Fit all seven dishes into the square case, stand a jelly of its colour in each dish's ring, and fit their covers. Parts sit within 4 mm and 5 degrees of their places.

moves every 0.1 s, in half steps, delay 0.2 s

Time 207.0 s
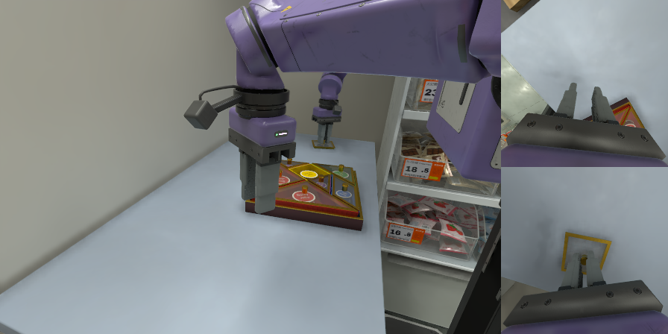C524 R570583505499600500404499473013e611456489 L502551339500600500452500588031e550492270

R500484500
R499462498e516476483
R496424491500498500500e538456468
R492396475499496498500e551444455
R480396441499488498500e544446445
R466418405499480498500e520454441
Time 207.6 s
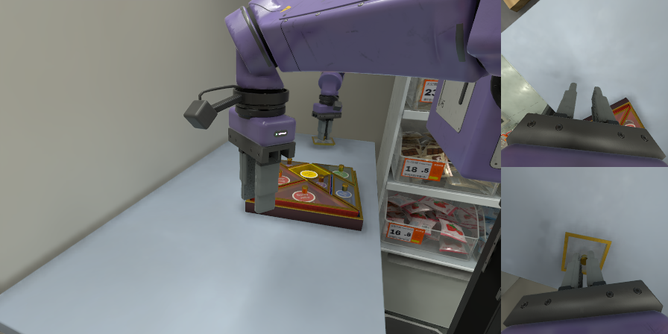C524 R570579505499600500404499473013e614453487 L502551339500600500452500588031e550492270

R454454376499472498500e493472450
R447480361500468500500e478486464
R446496355500468500500e465500475
R445500353500468500500e457506481
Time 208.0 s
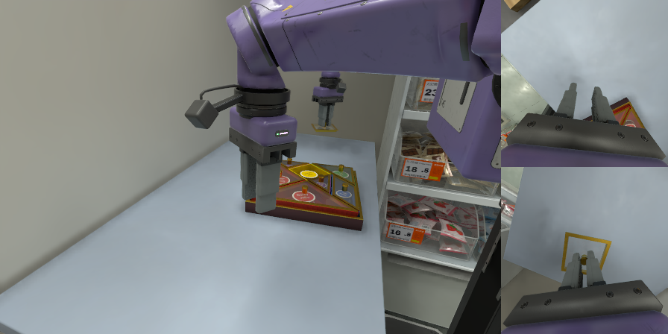C524 R565563491500600500407500464013e619444477 L502551339499600500452500588031e550492270

R447500352498468501500e446508473
R447500352498468501500e441508462
R444500351498468501500e435508450
R444500351498468501500e434514443
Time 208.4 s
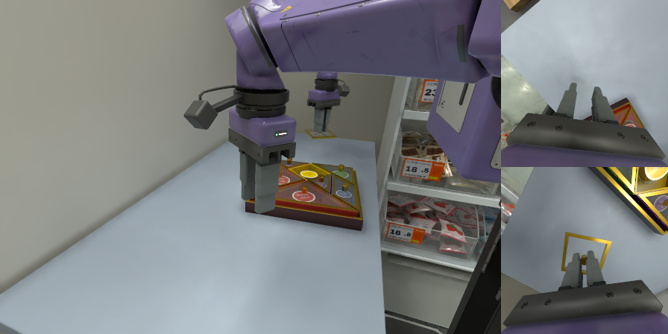C524 R556562467500600501415501447013e612444472 L502551339500600500452500588031e550492270

R444502351498466501500e432518440
R448508354498468501500e433524437
R456528375498472501500e432532440
R465546403497480499500e434538448
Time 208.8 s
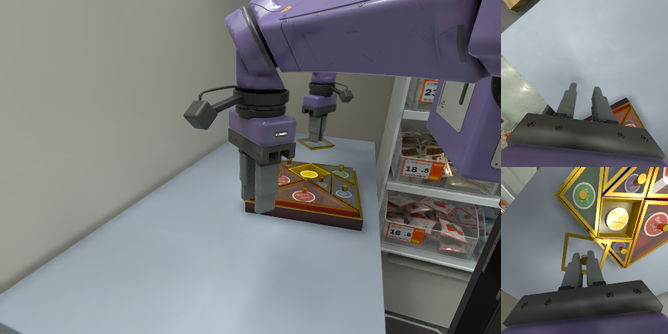C524 R547562442500600501427501432013e600446462 L502551339500600500452500588031e550492270

R480550441496488500500
R489542470
R496528488
R499516498
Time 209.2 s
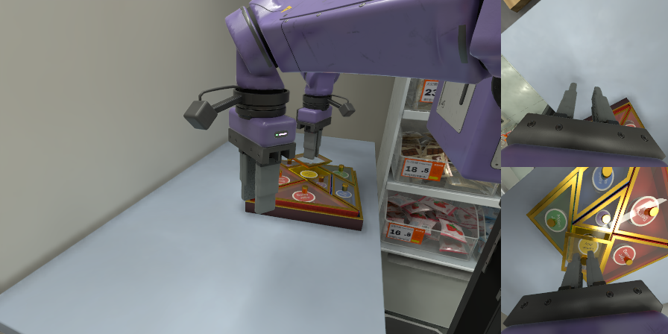C524 R540568424501600501437501423013e589451453 L502551338500600500452500588031e550492270

hold
hold
hold
hold
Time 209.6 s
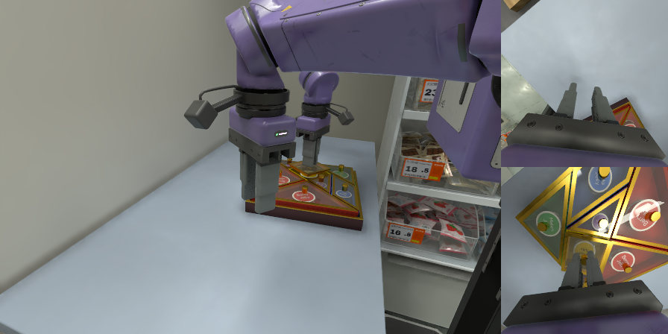C524 R540571423500600499437500422013e587453453 L502551339500600500453500588031e550492270

R500506500500498500500
R500512500
R500516500
R500516500
R500510500499500503500
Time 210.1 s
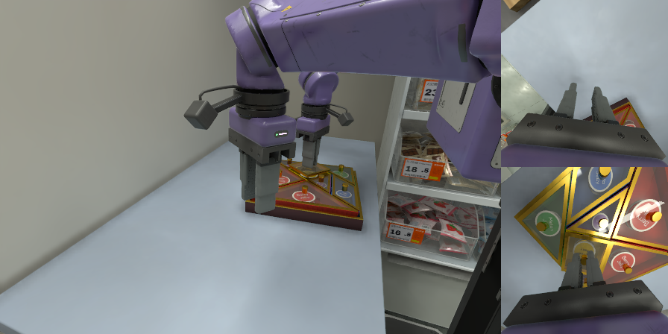C524 R540572423500600499438500422013e586454452 L502551339500600500452500588031e550492270

R500506500499500503513
hold
R502500499500500500500
hold
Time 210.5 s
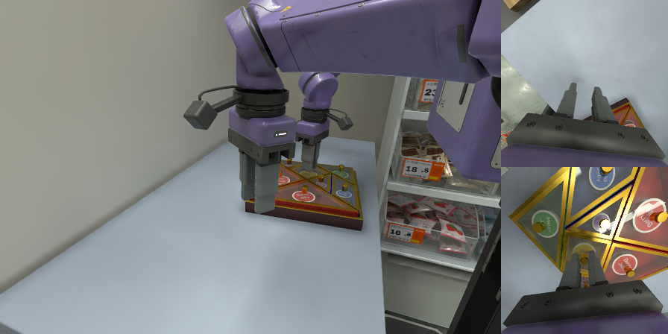C524 R540574423499600499438499422027e585455452 L502551339500600500452500588031e550492270

hold
hold
R500484500
R501466506500504500500
R503444534500518500500e541468520
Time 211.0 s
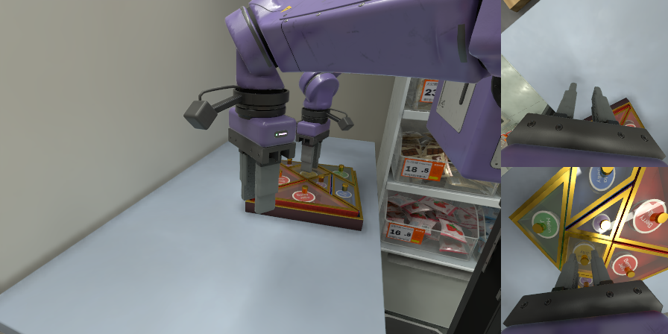C524 R540574423499600499438499422026e585455452 L502551339500600500452500588031e550492270

R509432567500536500500e555464544
R514438605500554500500e565466564
R517452628500568500504e563474569
R519464642499576498500e563484574
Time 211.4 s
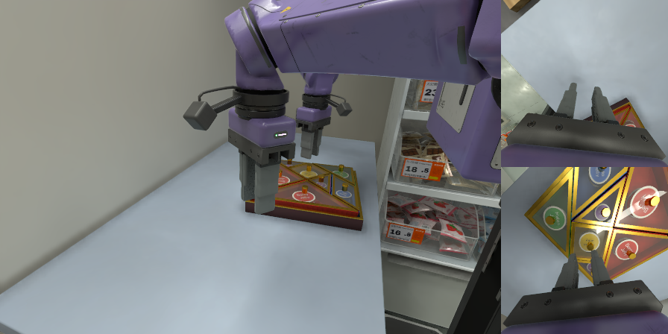C524 R540565429499600499428499430026e591450455 L502551338500600500452500588031e550492270

R518468645501578497500e561488568
R519468647501580497500e560492557
R519470647502580499500e554492542
R519470647502580499500e549492531
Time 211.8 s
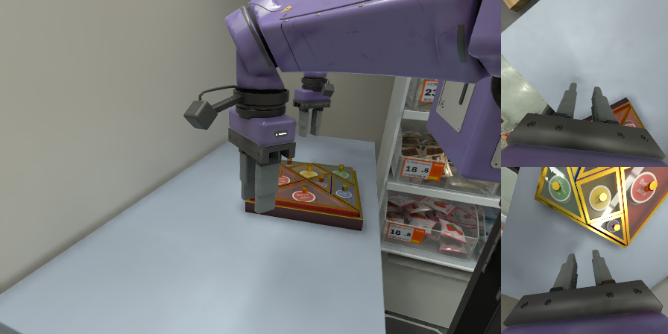C524 R544558453499600499406499467030e602447468 L502551339500600500452500588031e550492270

R518470645502576499500e541494524
R517472632501570497500e532498520
R514478614502560499500e521500514
R510486582502544499500
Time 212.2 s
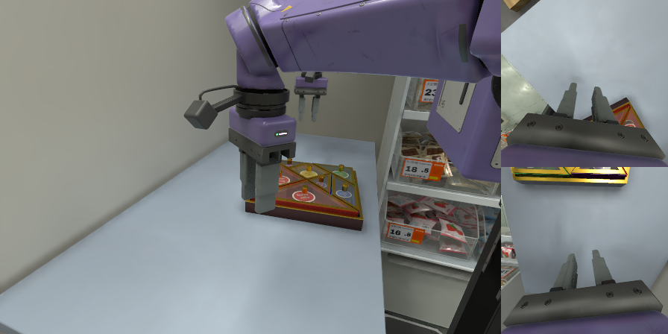C524 R547553477499600499401499513030e612446475 L502551339500600500452500588031e550492270

R506494553502528499500
R503500528502514499500
R502502513502508499500
hold
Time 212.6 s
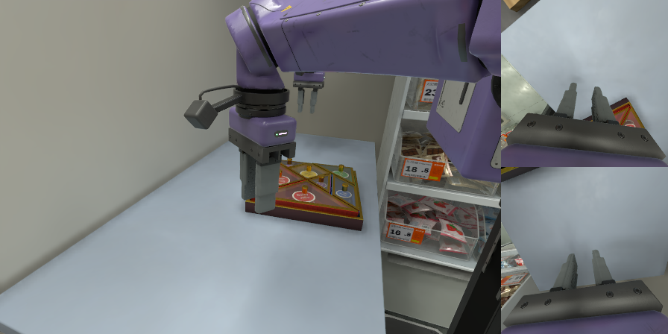C524 R548551490500600499407500536030e615446478 L502551339500600500452500588031e550492270

R501500502
hold
hold
hold
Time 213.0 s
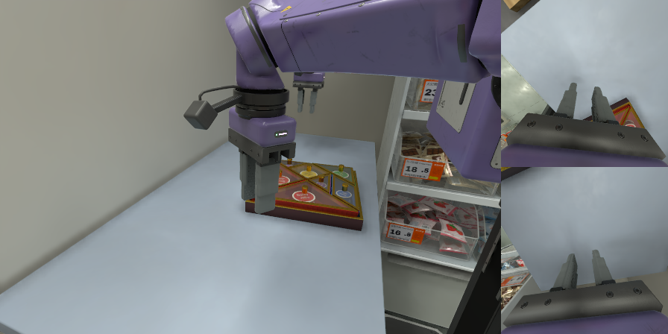C524 R549551492500600500408500539030e614446478 L502551339500600500452500588031e550492270

hold
hold
hold
hold
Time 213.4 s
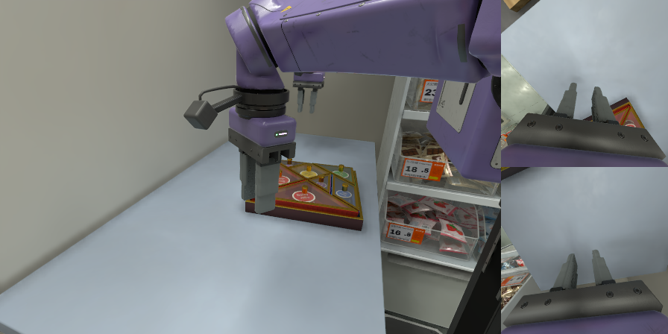C524 R549551492500600500408500539030e614446478 L502551339500600500452500588031e550492270

hold
hold
hold
hold
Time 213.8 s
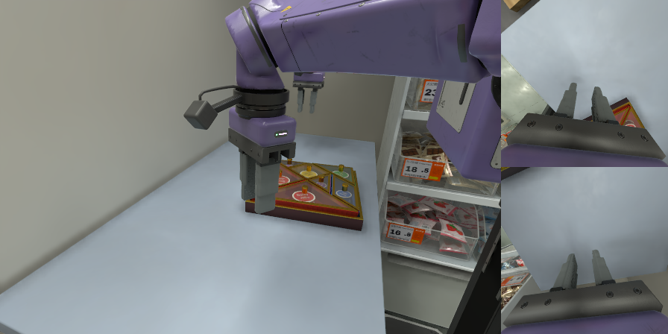C524 R549551492500600500408500539030e614446478 L502551339500600500452500588031e550492270

done
